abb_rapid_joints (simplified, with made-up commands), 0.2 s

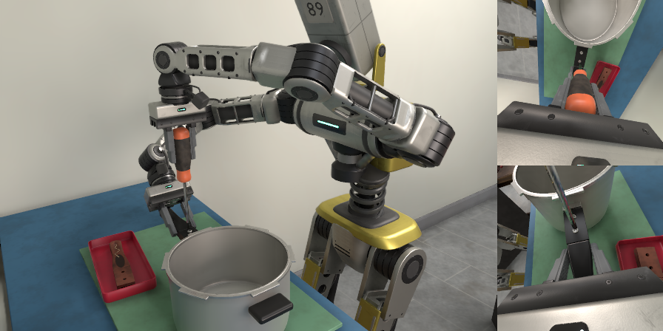R joints 78 53 -90 94 -53 55 -69, 461 -124 122, -3 74 -67, 100 3 0, 40. L joints 123 -10 -109 54 -50 92 148, 460 -83 323, 0 0 -100, 100 0 0, 35. Torso joints 456. Base. Camera 766 728 611, -47 -81 -35, -86 52 -3
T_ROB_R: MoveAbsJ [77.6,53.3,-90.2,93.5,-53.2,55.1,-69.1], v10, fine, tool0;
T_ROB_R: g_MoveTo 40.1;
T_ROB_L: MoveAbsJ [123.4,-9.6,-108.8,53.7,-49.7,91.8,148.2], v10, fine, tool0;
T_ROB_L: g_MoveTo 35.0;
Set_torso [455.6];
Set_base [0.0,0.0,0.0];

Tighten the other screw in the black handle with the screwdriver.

T_ROB_R: MoveAbsJ [77.6,53.2,-90.2,93.4,-53.1,55.3,-69.2], v10, fine, tool0;
T_ROB_R: g_MoveTo 30.1;
T_ROB_L: MoveAbsJ [123.2,-9.4,-109.6,54.6,-49.4,90.8,152.8], v30, fine, tool0;
T_ROB_L: g_MoveTo 25.1;
